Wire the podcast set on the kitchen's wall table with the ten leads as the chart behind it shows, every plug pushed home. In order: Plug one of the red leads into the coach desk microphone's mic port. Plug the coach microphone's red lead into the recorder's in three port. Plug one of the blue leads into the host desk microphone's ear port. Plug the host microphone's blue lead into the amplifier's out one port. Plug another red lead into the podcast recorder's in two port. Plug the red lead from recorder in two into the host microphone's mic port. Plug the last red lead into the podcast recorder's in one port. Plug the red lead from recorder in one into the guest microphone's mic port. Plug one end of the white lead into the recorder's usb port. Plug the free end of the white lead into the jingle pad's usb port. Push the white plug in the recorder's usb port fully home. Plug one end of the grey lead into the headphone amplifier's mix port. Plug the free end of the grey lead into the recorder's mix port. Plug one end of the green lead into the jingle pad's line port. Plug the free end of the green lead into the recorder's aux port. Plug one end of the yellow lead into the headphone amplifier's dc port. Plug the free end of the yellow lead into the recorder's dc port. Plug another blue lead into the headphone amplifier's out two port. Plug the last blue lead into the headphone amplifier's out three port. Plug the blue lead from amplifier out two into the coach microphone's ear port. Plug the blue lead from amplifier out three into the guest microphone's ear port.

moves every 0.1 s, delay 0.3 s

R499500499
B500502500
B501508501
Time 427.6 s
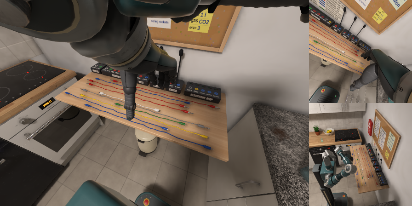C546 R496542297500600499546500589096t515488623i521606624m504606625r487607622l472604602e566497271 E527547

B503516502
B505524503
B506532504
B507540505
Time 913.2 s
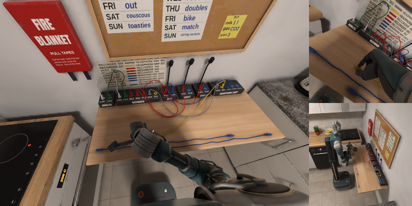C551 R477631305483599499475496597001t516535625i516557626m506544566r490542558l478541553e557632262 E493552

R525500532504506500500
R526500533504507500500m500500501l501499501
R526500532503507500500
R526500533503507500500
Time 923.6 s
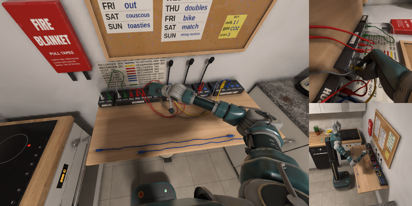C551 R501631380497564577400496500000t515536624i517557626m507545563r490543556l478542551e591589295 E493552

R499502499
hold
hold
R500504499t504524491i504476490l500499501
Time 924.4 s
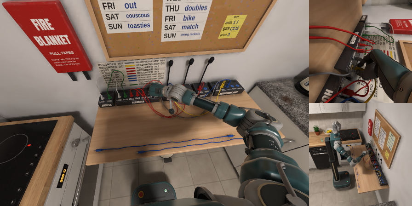C551 R501631380496564577400494500000t513537624i516557626m507545563r490543556l478542551e591589295 E493552

R505515499
R505515499
R504512500
R501507500
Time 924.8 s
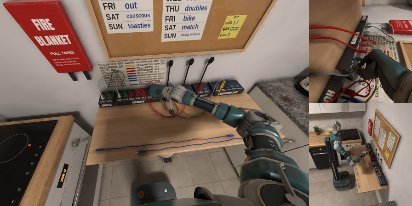C551 R501633381496563578400493500000t511539623i516558626m507545563r490543556l478541551e591590295 E493552

R499503500
R499502500
hold
hold
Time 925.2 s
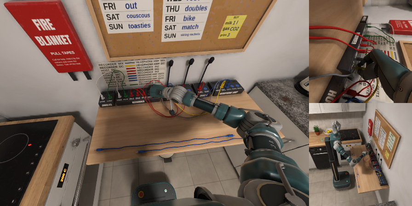C551 R501633380496563577400493500000t510540623i516558627m507545563r490543556l478541551e591590296 E493552

hold
R500502499500500499500t508527488i506468484
R499500499501500500500t506517493i503478490m500500502r500499502l500500501
R499500499t505501499i500495497m500499507r500499503l501498505
Rt504491501i499506499m500499509r500498506
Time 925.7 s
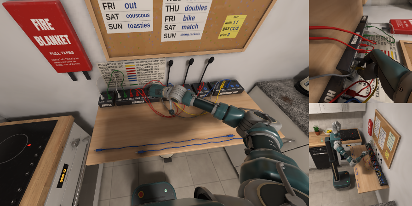C551 R501633380496564577400494500000t511539623i516558626m507545563r490543556l478541551e591590295 E493552

Rt503491501i495507499m500500506l501498506
Rt503492501i497508500m500500505l500499504
Rt501496500i497506500m500500502r500500502l500500503
Rt500499500i497505500m500500502r500500502
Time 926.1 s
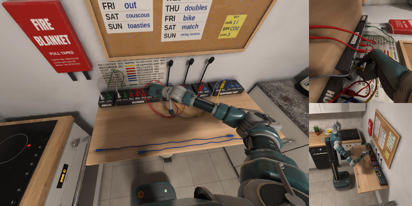C551 R501633380496563577400494500003t514534624i517559625m507543571r490541561l479539556e591590295 E493552

Rt499501500r500500502
Rr500500502
R498498499500500499500
R497497500498500493500i498503501r500499501
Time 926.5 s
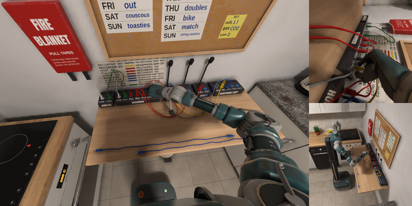C551 R501633380496563577400494500010t515529624i515564625m507544574r490541564l478539559e591590294 E493552

R495495501496500487500r500499501
R495495501497500490500
hold
R499500499500500499500
hold
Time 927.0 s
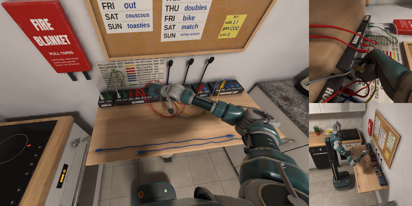C551 R500632380503566575400505500009t515530624i515563625m507544574r490540566l478539559e588587299 E493552

Rt500503500i499500501
Rt500505500i500496500
Ri500495500
Rt500505500i501494500
Rt500499500i500495500
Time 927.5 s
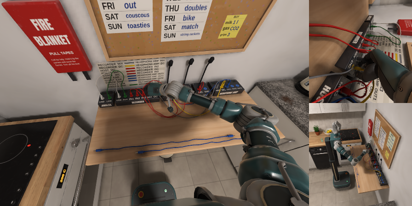C551 R500632380504566575400507500008t515531624i515563626m507544574r490540566l479539559e588587299 E493552

Ri501495500
Rt501505499i501495499
Rt501512497i501491497m500500498r500501498l500500498
Rt502518495i503486494m500500497r500500497l501500497
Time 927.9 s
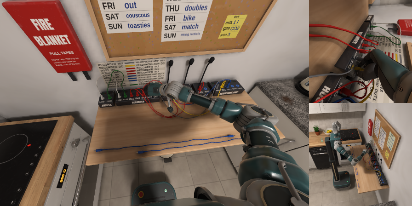C551 R500632380504566575400507500003t515533625i516557626m507544574r490540566l479539559e588587299 E493552

Rt502518495i503485494m500500497
Rm500500497r500500497l501501497
Rm500500497r500500497
Rm500500497l500500498
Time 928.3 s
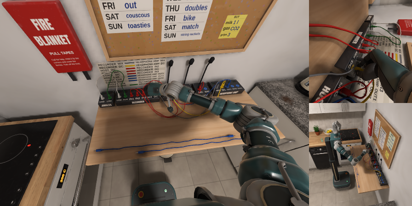C551 R500632380504566575400507500001t515534625i517556626m507544572r490540564l479539557e588587299 E493552

Rm500500497r500500497l500500498
hold
Rm500500497r500501497l500501498
R500500498501500503500
